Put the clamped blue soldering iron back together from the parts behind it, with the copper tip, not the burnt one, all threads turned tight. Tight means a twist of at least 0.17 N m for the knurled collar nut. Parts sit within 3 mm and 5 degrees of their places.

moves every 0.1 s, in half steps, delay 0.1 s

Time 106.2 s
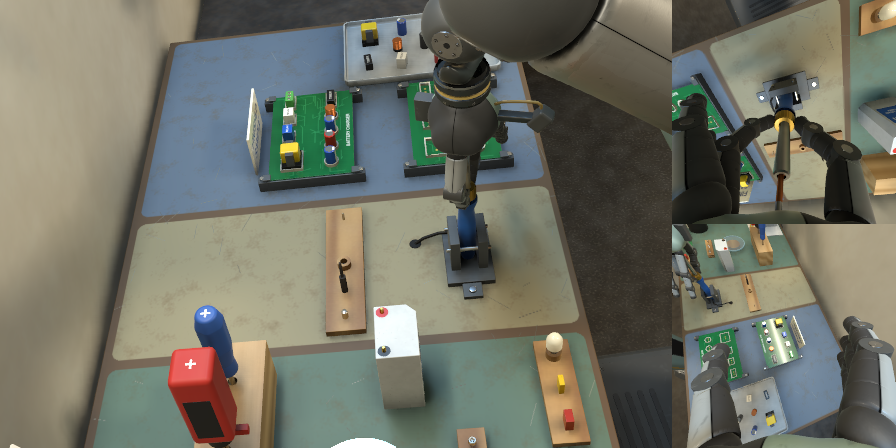C546 R474639526471567431404483524126t500425645i523574647m500574647r477574647e568613582 L517686438501600504458504409019t500520645i523411640m500483646r477411640e523574369

L502498500501610506500i500505503e512484512
L502498500501608506500i500503502r500502501
L502498500499608506500i500499499e515484516
L502498500499612504500i500499499r500501500
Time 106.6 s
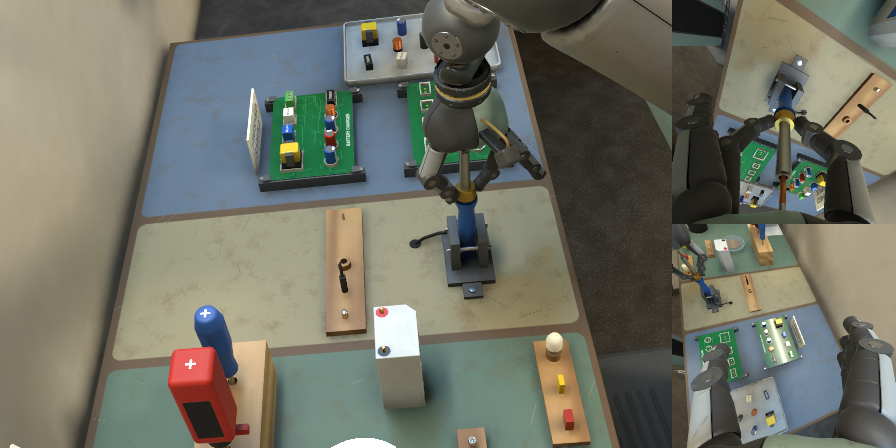C546 R474639526471567431404483524126t500425645i523574647m500574647r477574647e568613582 L517686437500600504405502469019t500520645i523416643m500483646r477414642e525571371

L502498500501610504500r500502501e515484514
L502498500501608506500i500502501r500503501
L502498500501610506500i500503501r500504502
L502498502501608506500e515486516
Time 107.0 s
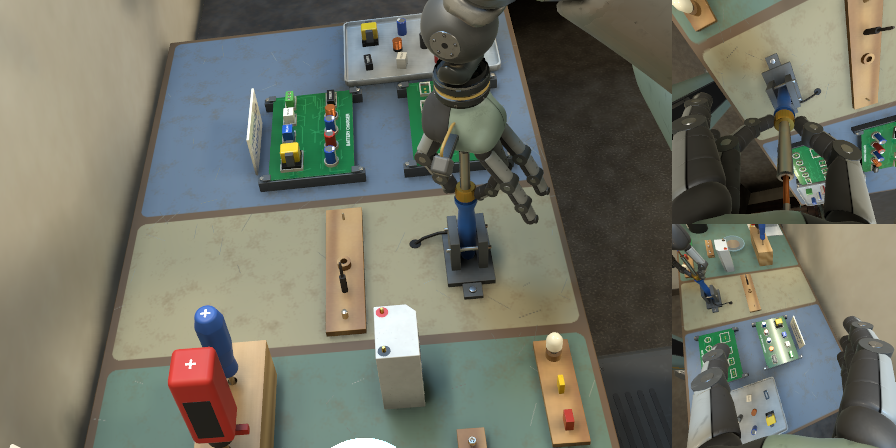C546 R474639526471567431404483524126t500425645i523574647m500574647r477574647e568613582 L517686437501600504413499550019t500520645i523416642m500483646r477416642e529567374

L502500502501610506500i500503501r500504502
L502498502501610506500i500504502e515484516
L504498499501610504500
L504498499501612504500e515486516
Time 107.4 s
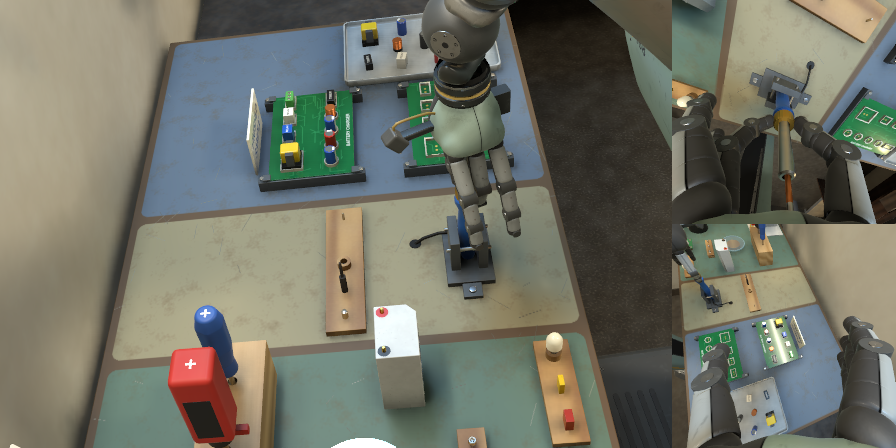C546 R474639526471567431404483524126t500425645i523574647m500574647r477574647e568613582 L517686437500600503477497597019t500519645i523420644m500482646r477420644e532564377

L504500501501610506500
L504498501503612506500e517486517
L504498499501612504500
L504500499501610504500
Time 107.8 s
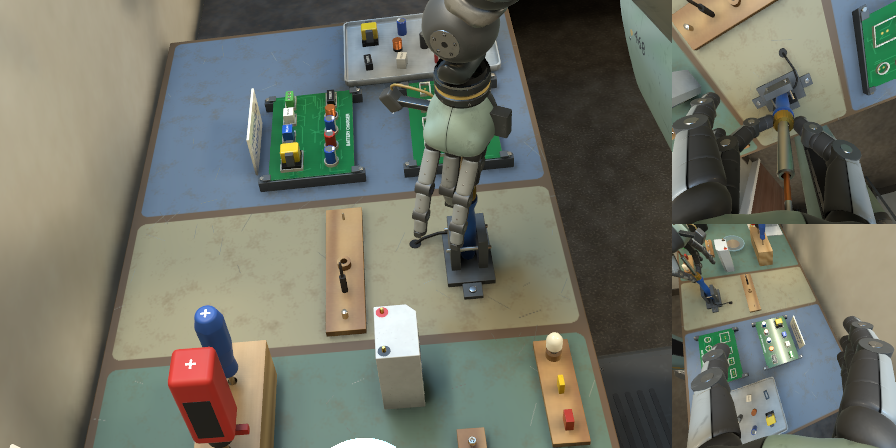C546 R474639526471567431404483524126t500425645i523574647m500574647r477574647e568613582 L517686437500600504556497583019t500519645i523422645m500482646r477421645e536561380

L504500499501608504500e515490516
L504498499501608506500t500495498m500509497r500501500
L504498499501608506500t500499500m500500501r500499500
L504500499501586504500t500501500m500499500r500499500e511492516
